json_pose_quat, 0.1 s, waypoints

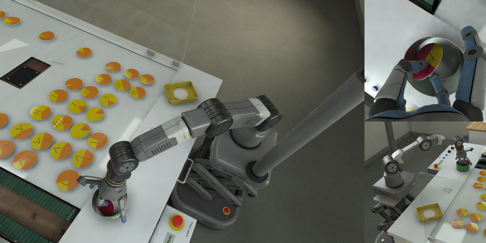R 383 487 64, 11 35 -93, -27 -89 -36, 0, tips 0 -4 121, 75 0 122, 0 7 122, -80 0 120. Camera 201 601 803, 10 -58 -81, -91 -39 17
{"arm": {"position": [0.383, 0.487, 0.064], "rotation": [0.182, -0.972, 0.143, -0.030], "gripper": 0.000, "thumb": [0.000, -0.004, 0.121], "index": [0.075, 0.000, 0.122], "middle": [0.000, 0.007, 0.122], "ring": [-0.080, 0.000, 0.120]}}

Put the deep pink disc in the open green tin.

{"arm": {"position": [0.383, 0.487, 0.060], "rotation": [0.188, -0.971, 0.141, -0.031], "thumb": [0.000, 0.004, 0.116], "index": [0.076, 0.000, 0.121], "middle": [0.000, -0.002, 0.117], "ring": [-0.084, 0.000, 0.118]}}
